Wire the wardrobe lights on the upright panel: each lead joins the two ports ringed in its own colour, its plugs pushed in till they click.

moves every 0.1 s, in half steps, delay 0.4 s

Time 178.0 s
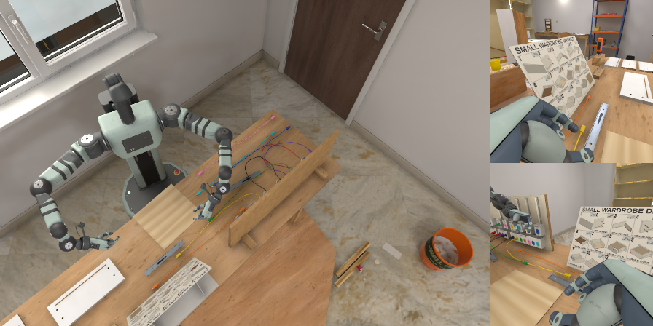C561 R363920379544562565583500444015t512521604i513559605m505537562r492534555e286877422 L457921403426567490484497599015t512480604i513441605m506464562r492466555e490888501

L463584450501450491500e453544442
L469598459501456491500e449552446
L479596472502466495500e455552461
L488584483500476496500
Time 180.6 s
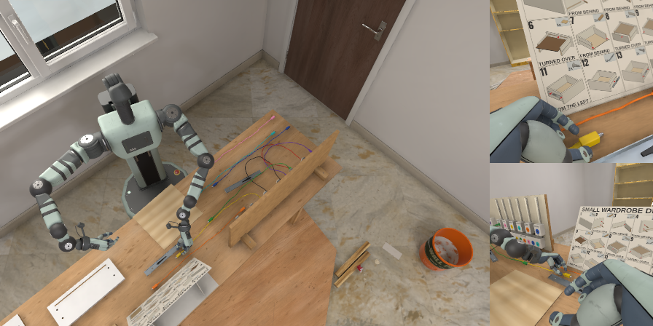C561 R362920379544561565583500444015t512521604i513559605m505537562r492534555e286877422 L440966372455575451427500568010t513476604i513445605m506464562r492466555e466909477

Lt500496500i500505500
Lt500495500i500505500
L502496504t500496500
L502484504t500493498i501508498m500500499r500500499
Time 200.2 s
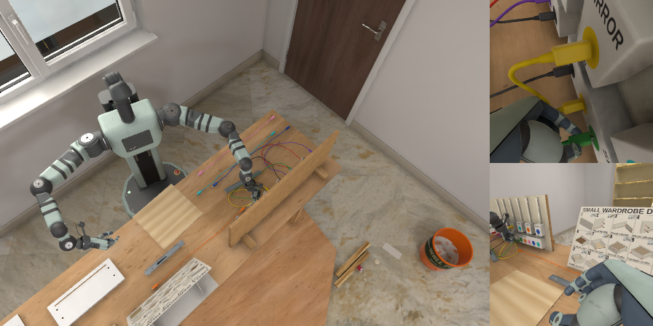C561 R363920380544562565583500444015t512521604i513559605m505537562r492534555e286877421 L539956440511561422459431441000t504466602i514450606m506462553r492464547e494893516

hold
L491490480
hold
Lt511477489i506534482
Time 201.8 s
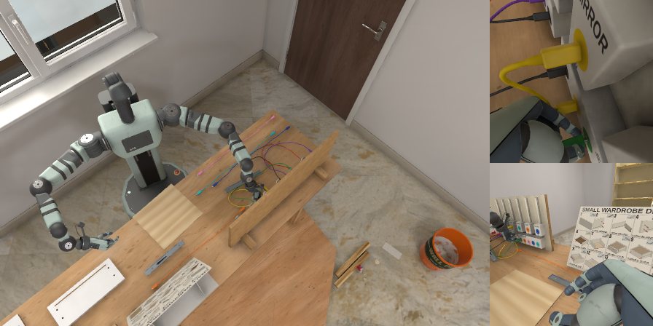C561 R362920379544561565583500444015t512521604i513559605m505537562r492534555e286877422 L540956438511559420458430442003t510472604i513449605m505463558r492465552e495893516

Lt499499500m500500502
hold
hold
hold
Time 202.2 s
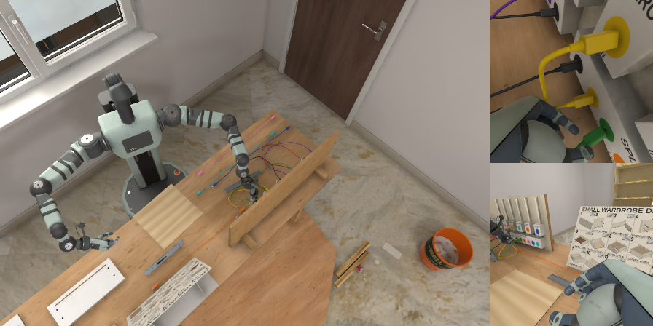C561 R363920380544562565583500444015t512521604i513559605m505537562r492534555e286877422 L535957445509553416449430451011t514477605i513444605m505463561r492466555e496894530

Li500501501
L496496502
L494494496
L492492492t500496500i500503500
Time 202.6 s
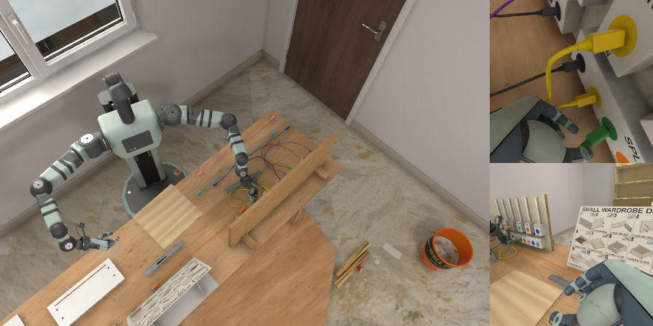C561 R363920379544561565583500444015t512521604i513559605m505537562r492534555e286877422 L535957444509553416449430451011t513477605i512443605m505463562r492466555e496894530

Lt500494500i501506500
Li501508500
Lt500494500i501507500
Lt500493498i501508497m500500499
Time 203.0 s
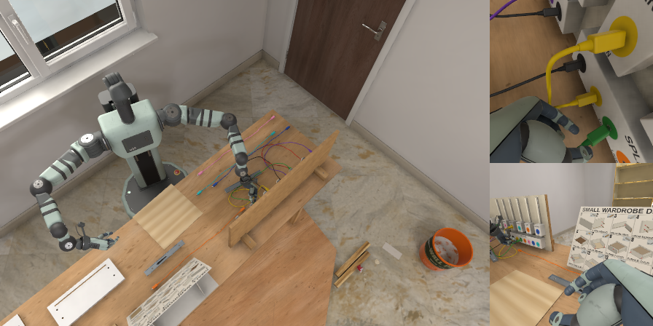C561 R363920379544562565583500444015t512521604i513559605m505537562r492534555e286877422 L534957444509553416449429451011t513477605i513444606m505463562r492466555e496894530

Lt500499499i500502499m499500500
L500498500t500499500
L504498498t500499500i500501500
L507496495t501490497i502510497m500500499r500500499
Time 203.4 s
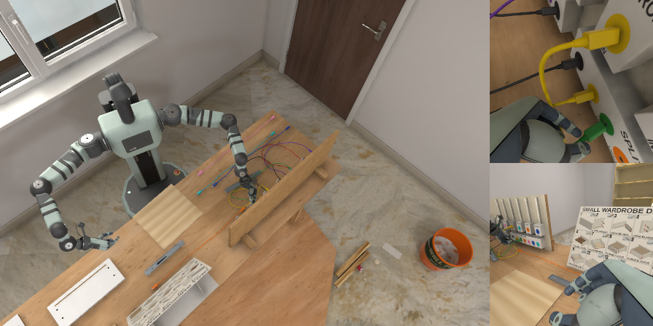C561 R363920379544562565583500444015t512521604i513559605m505537562r492534555e286877422 L534956443509553416449429451000t513470605i514451606m505463562r492466555e496893530

L510496493t502481492i503518492m501500497r500500497e499508487
L511494491t502481492i503519492
L514490483t502487495i502513495m500500497
L516488476497500499500t501494498i500507497m500500497r500500498
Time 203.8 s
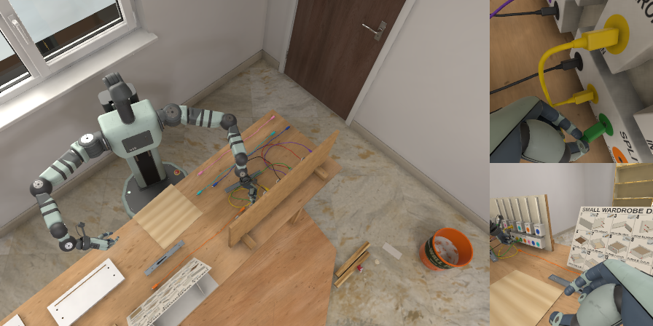C561 R363920379544562565583500444015t512521604i513559605m505537562r492534555e286877422 L535956443509553415449429451000t513469604i514453605m505463562r492466555e496894529

L514488472t501496499i500506498r500500498
L509492476m500500497r500500498
Lr500499498
hold
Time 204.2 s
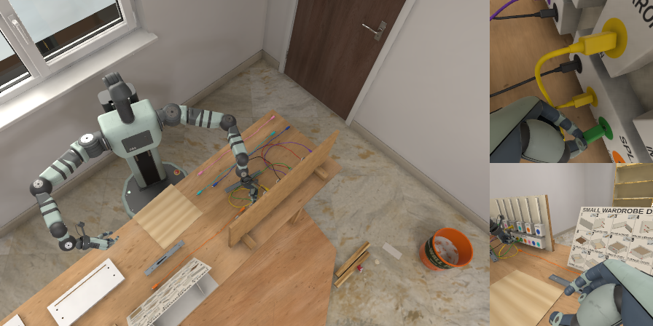C561 R363919380544562565583500444015t512521604i513559605m505537562r492534555e286877421 L536956443508554416450430450000t512466603i515454605m505463559r492466553e496894527

hold
L505496487t501498499i501506498
L503496497t501505500i500499499m500500502r500501502
L501498502t501512501i500492500m500500504r500501504
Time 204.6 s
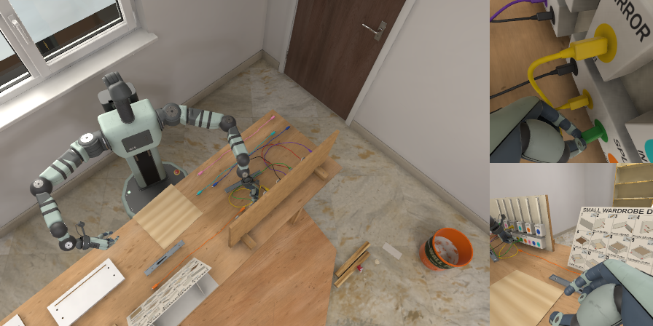C561 R363920380544562565583500444015t512521604i513559605m505537562r492534555e287877421 L537956442508554417450430449000t512465603i513452606m505463556r492465550e496894526

L500496504t501514501i499489500r500501505
L498486512t501513501i499489500m500500502r500501504
L495476519499502498500t500506501i499491500m500500502
L490460528496510495500t500502500m500500502r500500501
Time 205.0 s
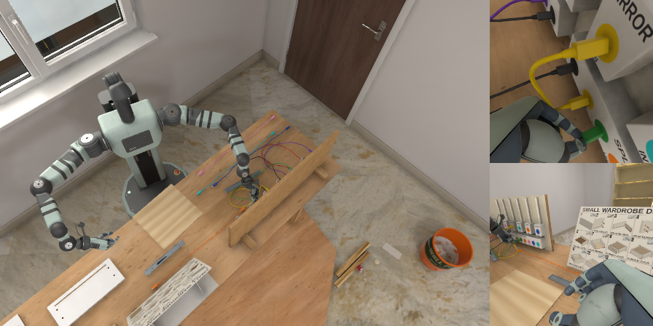C561 R363920379544561565583500444015t512521604i513559605m505537562r492534555e286877421 L537956442508553416449430450000t512469603i513451605m505463557r492466551e496894528

L481448528494520492500
L475442524490534487500i500501500m500500502
L468444516487546484500i500503500
L463450509486552482500
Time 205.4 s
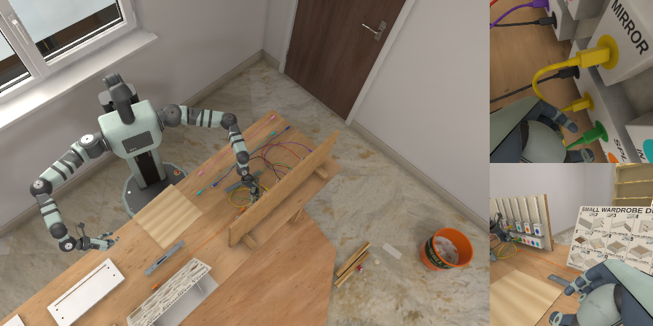C561 R363920379544561565583500444015t512521604i513559605m505537562r492534555e286877422 L536951445507552415447430453017t513480605i512439605m505463561r492467555e496892533

L463452505486552482500
L462456503485552480500
L461458501485552480500
L460460498485552480500
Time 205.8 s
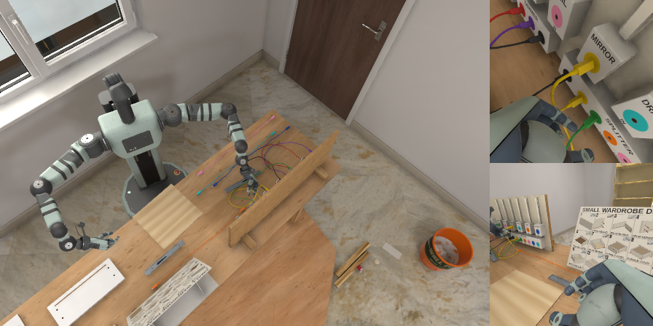C561 R363920379544562565583500444015t512521604i513559605m505537562r492534555e286877422 L529940449486545412429434477016t513480604i512440605m505463562r492466555e495888546

L459460496486552482500
L461464495486552482500
L460466493483552481500
L459468491483552481500
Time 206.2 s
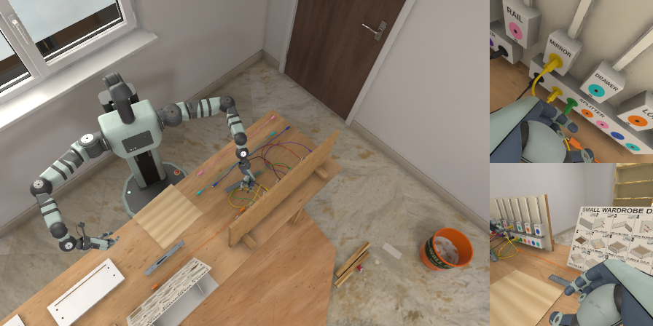C561 R363920379544562565583500444015t512521604i513559605m505537562r492534555e286877422 L520931448460541418418444512015t513480604i512441605m505463562r492466555e493885554

L459470491486552482500
L459472491485552480500
L459474489485552480500
L459478489485550480500e511512460
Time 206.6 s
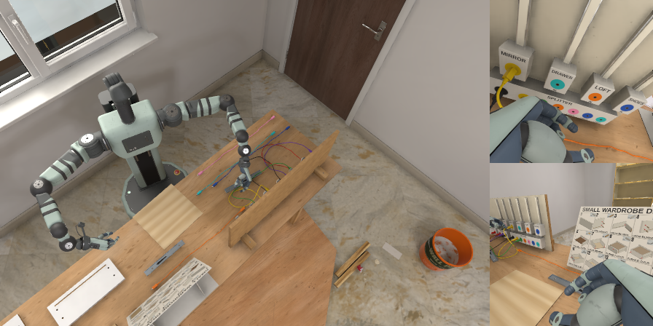C561 R363920379544562565583500444015t512521604i513559605m505537562r492534555e286877422 L511924447437540433423459548015t513480604i512441605m505463562r492466555e493885554

L460480489485552480500e512508451
L461486491488552481500e511502443
L462484488485552480500e510496437
L463492490485552480500e508494431
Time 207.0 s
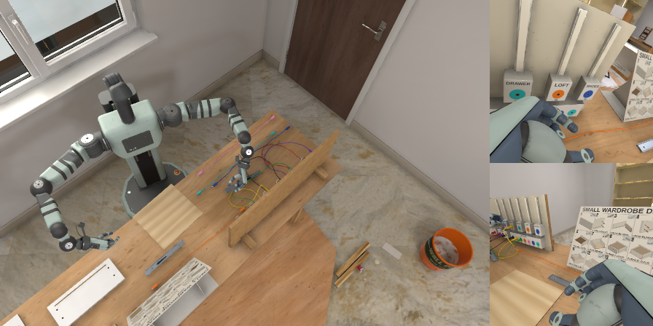C561 R363920379544562565583500444015t512521604i513559605m505537562r492534555e286877422 L503918445422544455441475577015t513480604i512441605m505463562r492466555e495886548

L466500491485552480500e507488425
L468510492487552480500e501482417
L473516494488548481500
L483512496491530489500
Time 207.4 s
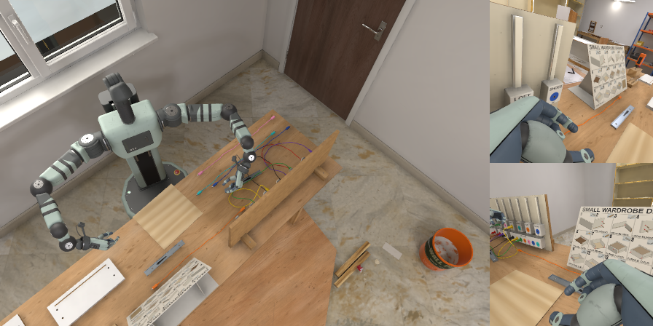C561 R363920379544562565583500444015t512521604i513559605m505537562r492534555e286877422 L495917443417552481472490596015t513480604i512441605m505463562r492466555e496886537

L494504501496512495500
hold
hold
hold
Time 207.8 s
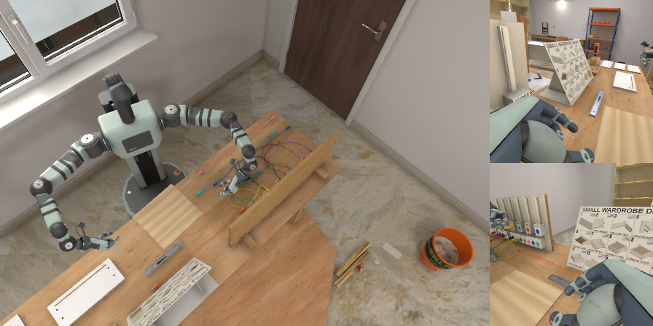C561 R363920379544561565583500444015t512521604i513559605m505537562r492534555e286877422 L489919442421561502503500600015t513480604i512441605m505463562r492466555e496882523

B500503507
B500508520
B500515535
B499520547
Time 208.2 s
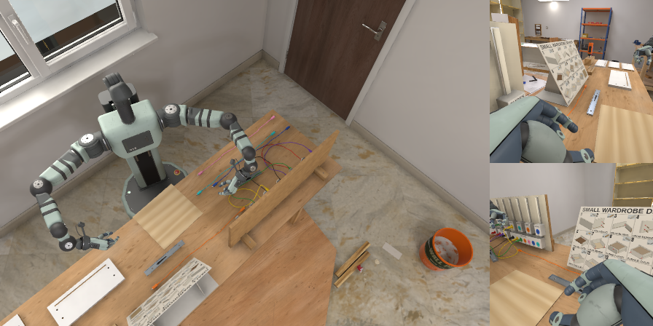C561 R363920379544562565583500444015t512521604i513559605m505537562r492534555e286877422 L490920442421561503504500600015t513480604i512441605m505463562r492466555e496882522

B499525558
B498529567
B498532574
B497533577
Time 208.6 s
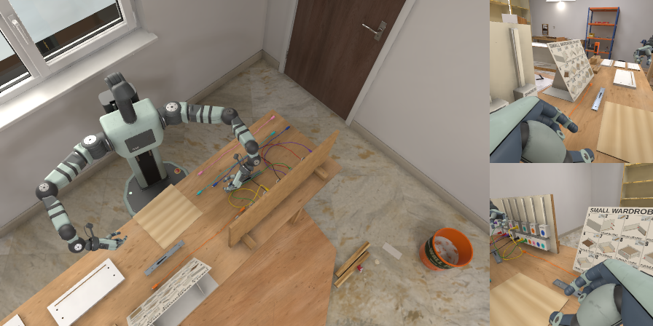C561 R380920382538561569588500452015t512521604i513559605m505537562r492534555e300877417 L500919455421562496495500600015t513480604i512441605m505463562r492466555e500882536

B498532577
B498531574
B498529570
B498526561
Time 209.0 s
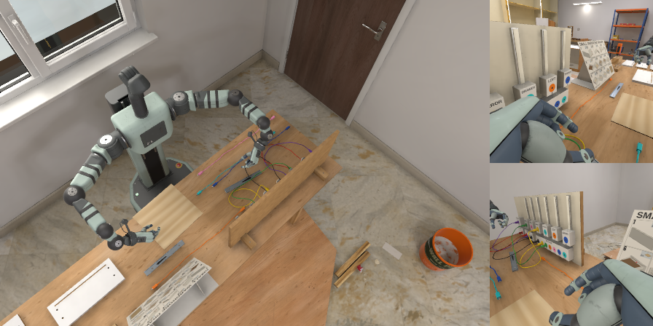C561 R420920395523561576596500471015t512521604i513559605m505537562r492534555e334877413 L523920492424561479474500597015t513480604i512441605m505463562r492466555e505882571

B499522551
B499516539
B500510525
hold
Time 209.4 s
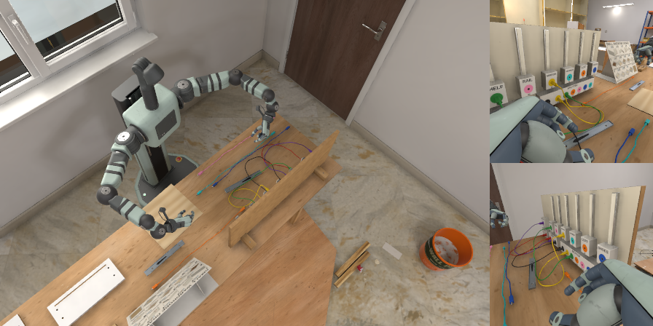C561 R455920415507562578600500491015t512521604i513559605m505537562r492534555e367877415 L536920531429561464455500589015t513480604i512441605m505463562r492466555e503882605

hold
hold
L496498500
hold
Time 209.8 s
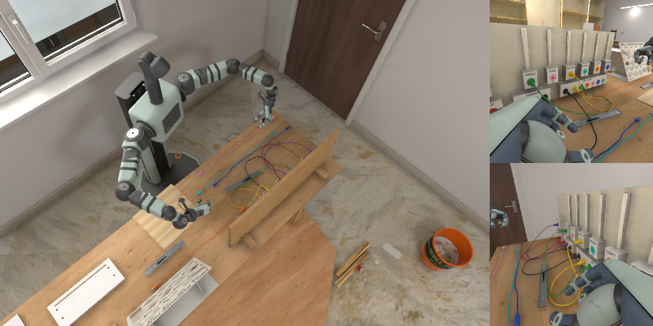C561 R468920425501562579600500499015t512521604i513559605m505537562r492534555e380877418 L539920547433561459448500585015t513480604i512441605m505463562r492466555e500882618

hold
hold
hold
hold
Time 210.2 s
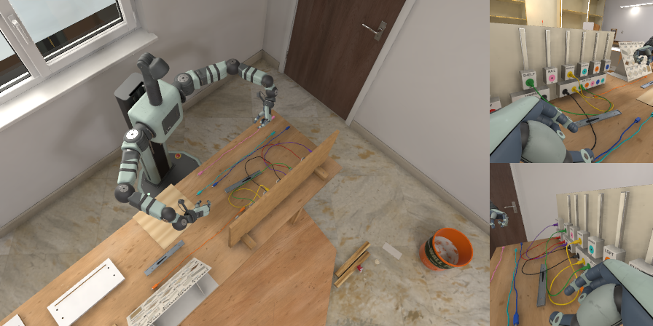C561 R467920424501561579600500499015t512521604i513559605m505537562r492534555e380877417 L539920546433561459448500586015t513480604i512441605m505463562r492466555e500882617

R525498502498512501500
R553500506494524502500
R577506508493536503500
R590512507491546504500
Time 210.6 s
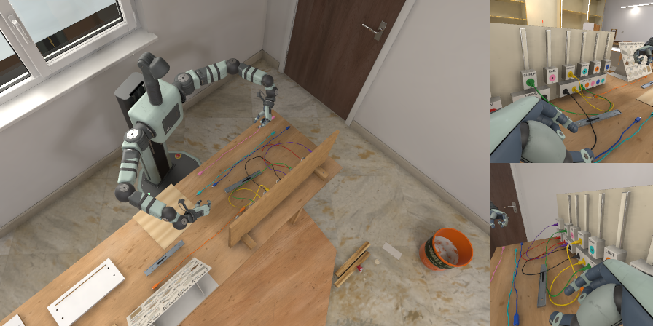C561 R467920424501562579600500499015t512521604i513559605m505537562r492534555e380877418 L539920546433561459448500585015t513480604i512441605m505463562r492466555e500882617

R593522508491550504500
R588534508490552502500
R584554508490552502500
R577570506491550504500
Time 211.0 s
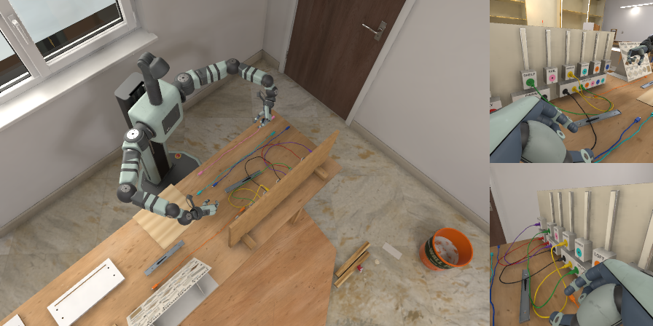C561 R482922425517566574597502475015t512521604i513559605m505537562r492534555e383879417 L539920546433561459448500585015t513480604i512441605m505463562r492466555e500882617

R564588507493544503500
R551598507492538501500e556548513
R532596504494528502500e548552514
R518582501496520502500
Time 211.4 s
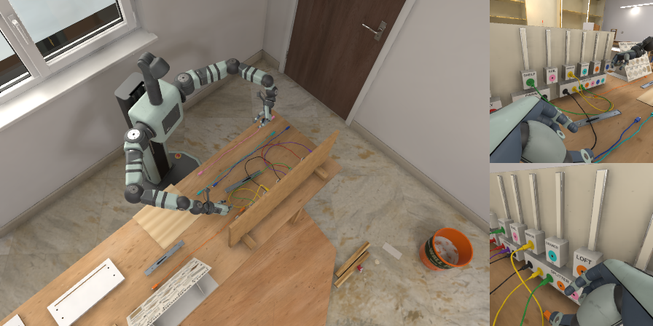C561 R501932426539571559582502443015t512521604i513559605m505537562r492534555e392882418 L539920546433561459448500585015t513480604i512441605m505463562r492466555e500882617

R509560501496512500500
R503540501497508499500
R501520502
hold
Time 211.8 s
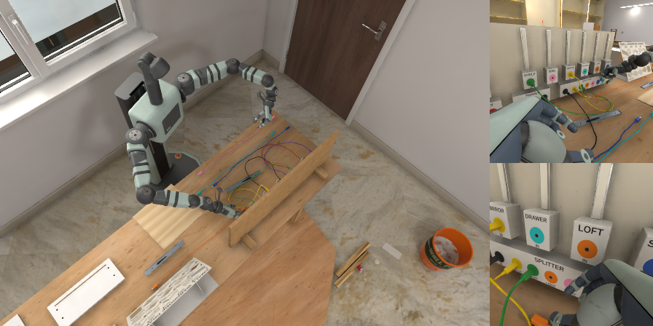C561 R510951426549574546568501427015t512521604i513559605m505537562r492534555e402892421 L539920546433561459448500585015t513480604i512441605m505463562r492466555e500882617

hold
hold
hold
hold
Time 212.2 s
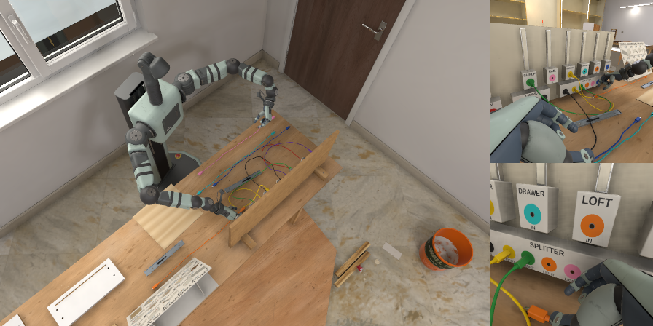C561 R510957426551574544566500425015t512521604i513559605m505537562r492534555e404894422 L539920546433561459448500585015t513480604i512441605m505463562r492466555e500882617

R495496498
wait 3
R511518515500498500500i500498500
R523536527500494500500t501501500i500497499
R523544527500492500500t501507499i501492498m500500499r500500499
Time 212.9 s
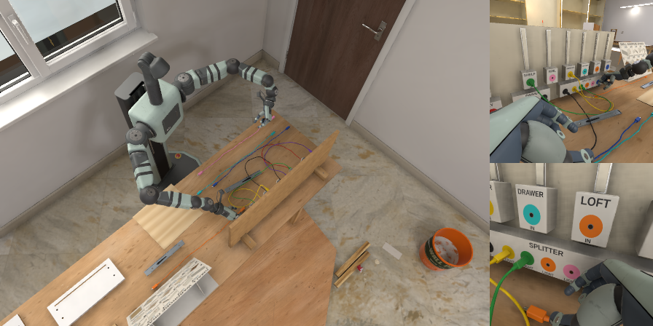C561 R510957426551574544566500425015t512521604i513559605m505537562r492534555e403894421 L539920546433561459448500585015t513480604i512441605m505463562r492466555e500882617

R516540517t500502500i499498500m500500501r500500501
R508530509500498500500t500503501i499498501r500500501
R502518506500498500500t500502501i500499501m500500501r500500501
R499508503i500496500
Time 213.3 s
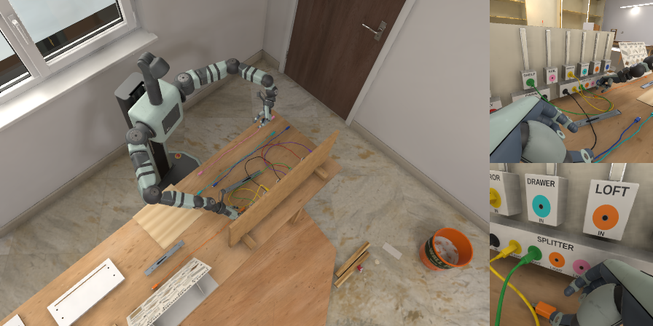C561 R514963430549574546568500427012t513522604i513556605m505537562r492534555e408897424 L539920546433561459448500585015t513480604i512441605m505463562r492466555e500882617

Rt500505500i501494500
Rt499505500
Rt499505500i500495500
R497498499t499502499i500498499
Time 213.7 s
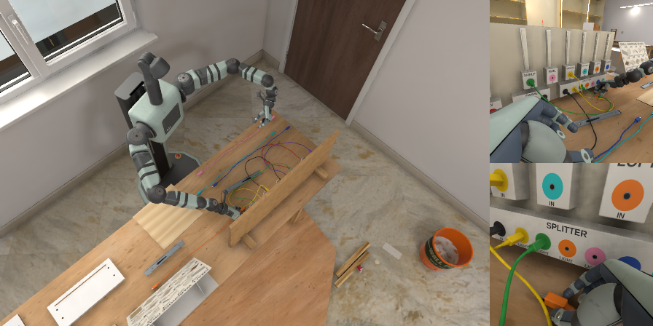C561 R515968431548574546569500428007t513525605i513553605m505537563r492534556e411900426 L539920546433561459448500586015t513480604i512441605m505463562r492466555e500882617

R496486502502502499500t500508497i501492497m500500499r500500499
R495470504504508500500t500514495i502486495m500500497r500500497
R492456508516522502500t501510497i502491497
R489450511529536501500t500507498i501493498m500500497
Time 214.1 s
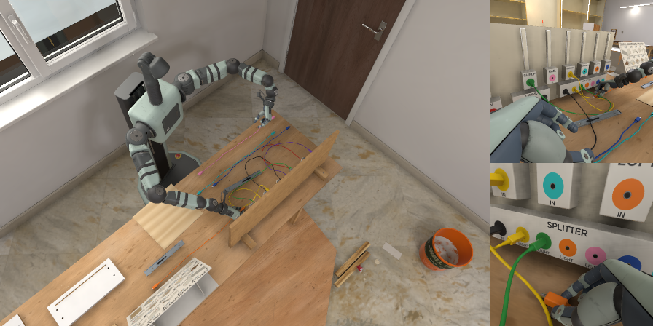C561 R515968431548574546569500428003t513528605i513550606m505537563r492534556e411900425 L539920546433561459448500585015t513480604i512441605m505463562r492466555e500882617

R490458513535544500500t501508498m500500497r500500498e489500496
R492468512535544500500r500500498
R494480511536544502500m500500497r500500498
R496486511536546502500
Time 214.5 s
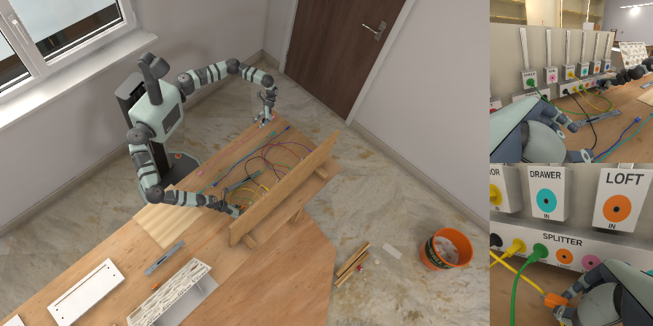C561 R514960433555570547558509419002t513528604i514549605m505537560r492534553e408897424 L539920546433561459448500586015t513480604i512441605m505463562r492466555e500882617

R497488512536546502500m500500497r500500498
R496492511536546502500
R498496510536544502500
R499498509536546502500m500501498r500501498
